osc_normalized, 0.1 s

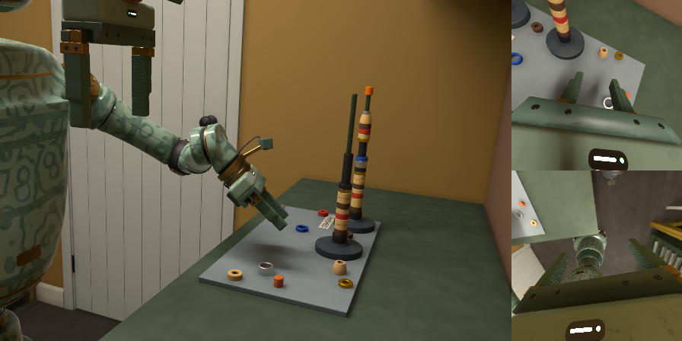R 462 -192 360, 0 0 -100, 0 -100 0, 110. L 578 224 111, 72 13 -68, 18 -98 0, 49. Base. Camera 764 -660 428, -26 94 -24, 96 28 6

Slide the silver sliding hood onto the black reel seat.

[0.000, 0.000, 0.000, 0.000, 0.000, 0.000, -1.00, -0.039, -0.093, -0.077, 0.001, 0.000, -0.007, 0.10, 0.000, 0.000, 0.000]
